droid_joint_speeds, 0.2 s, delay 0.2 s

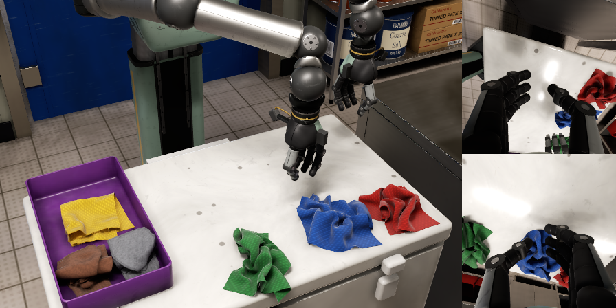R joints 104 -14 -120 49 -73 33 39, 617 64 946, -1 0 -100, -42 91 1, 20, tips 0 -19 145, 23 18 147, 0 18 147, -23 18 147. L joints 130 45 -133 111 -69 21 -21, 501 291 993, 0 1 -100, 99 17 0, 28, tips 0 24 145, 23 -22 146, 0 -22 146, -23 -22 147. Torso joints 716. Base. Camera 1491 -527 1780, -72 34 -60, 43 90 0

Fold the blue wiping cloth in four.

[-0.25, -0.18, -0.05, -0.39, 0.11, -0.01, 0.18, 0.88, 0.000, -0.004, 0.000, 0.000, -0.001, -0.001, 0.000, -0.004, 0.003, 0.000, -0.001, -0.001, 0.00, 0.00, 0.00, 0.00, 0.00, 0.00, 0.00, 0.78, 0.000, 0.000, 0.000, 0.000, 0.000, 0.000, 0.000, 0.000, 0.000, 0.000, 0.000, 0.000, 0.000, 0.000, 0.000, 0.00]
